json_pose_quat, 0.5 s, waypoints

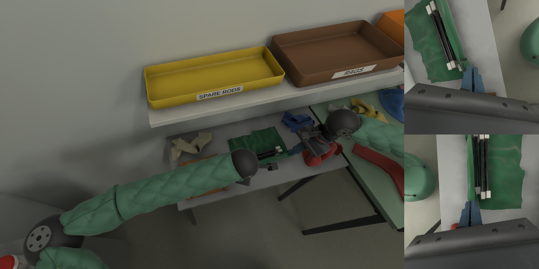R 672 -195 64, 7 36 -93, 96 24 16, 2. L 639 4 53, 18 -30 -93, -85 43 -31, 2. Base. Camera 417 211 748, 52 -9 -85, -21 -98 -3
{"right": {"position": [0.672, -0.195, 0.064], "rotation": [0.084, -0.595, -0.782, -0.167], "gripper": 0.002}, "left": {"position": [0.639, 0.004, 0.053], "rotation": [0.002, -0.502, 0.846, -0.180], "gripper": 0.002}, "base": [0.000, 0.000, 0.000]}

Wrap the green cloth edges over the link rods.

{"right": {"position": [0.680, -0.194, 0.067], "rotation": [0.104, -0.647, -0.735, -0.175], "gripper": 0.000}, "left": {"position": [0.645, 0.005, 0.055], "rotation": [-0.012, -0.577, 0.792, -0.197], "gripper": 0.000}}
